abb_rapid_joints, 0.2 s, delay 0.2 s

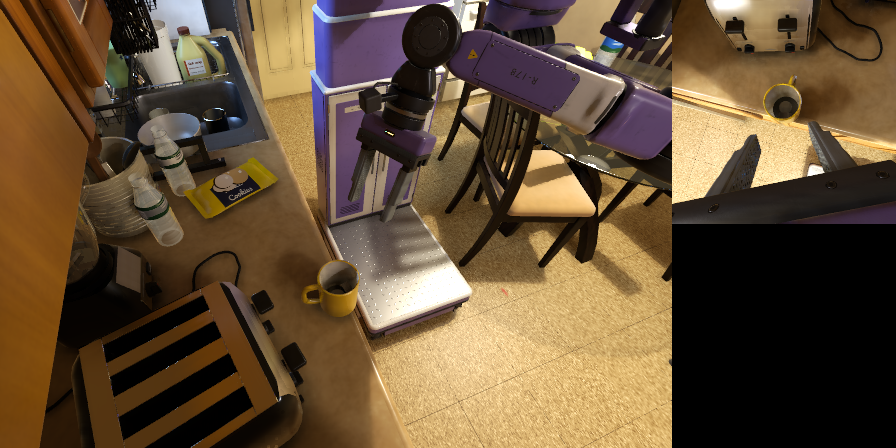R joints 4 96 70 130 95 94 -71, 518 -407 238, 18 -35 -92, -89 -45 0, 60. Torso joints 443. Camera 882 -606 665, -61 23 -76, 35 94 0
MoveAbsJ [3.9,95.6,70.5,130.0,95.2,94.0,-70.5], vmax, fine, tool0;
g_MoveTo 60.4;
Set_torso [443.1];

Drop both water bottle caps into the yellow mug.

Stop;
